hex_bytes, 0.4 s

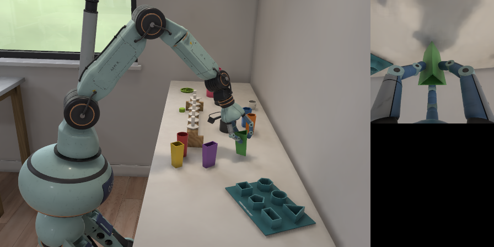R 248 581 1295, 46 88 -8, 60 -24 77, 28, tips 0 -23 146, 20 11 146, -19 11 145. Base. Camera 673, 1 38 93, 100 -3 0

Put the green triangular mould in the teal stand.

4455A57FC8907D6930E70800800800800800800800800800800800800
